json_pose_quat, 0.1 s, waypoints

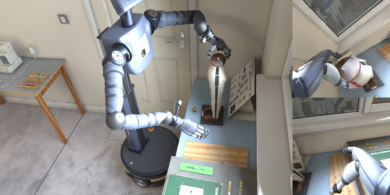R 499 -171 293, 17 62 -76, 97 -26 0, 96, tips 15 -23 117, 21 117 118, 4 117 119, -13 117 115, -28 114 95. L 507 208 525, -1 0 -100, -97 -24 1, 96, tips 15 11 123, 23 -104 125, 6 -106 125, -10 -40 66, -21 -39 59. Base. Camera 831 -1106 1477, -42 61 -68, 88 44 -15
{"right": {"position": [0.499, -0.171, 0.293], "rotation": [0.208, -0.746, -0.571, -0.273], "gripper": 0.096, "thumb": [0.015, -0.023, 0.117], "index": [0.021, 0.117, 0.118], "middle": [0.004, 0.117, 0.119], "ring": [-0.013, 0.117, 0.115], "little": [-0.028, 0.114, 0.095]}, "left": {"position": [0.507, 0.208, 0.525], "rotation": [0.001, 0.786, -0.618, -0.005], "gripper": 0.096, "thumb": [0.015, 0.011, 0.123], "index": [0.023, -0.104, 0.125], "middle": [0.006, -0.106, 0.125], "ring": [-0.010, -0.040, 0.066], "little": [-0.021, -0.039, 0.059]}, "base": [0.000, 0.000, 0.000]}

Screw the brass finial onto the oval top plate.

{"right": {"rotation": [0.208, -0.747, -0.569, -0.274], "thumb": [0.014, -0.024, 0.117], "index": [0.021, 0.117, 0.117], "ring": [-0.012, 0.117, 0.115]}, "left": {"position": [0.494, 0.190, 0.555], "rotation": [0.001, 0.783, -0.622, -0.001], "gripper": 0.085, "thumb": [0.015, -0.001, 0.124], "index": [0.023, -0.096, 0.125], "middle": [0.006, -0.097, 0.125], "ring": [-0.010, -0.041, 0.066], "little": [-0.022, -0.040, 0.059]}, "base": [0.000, 0.000, 0.001]}
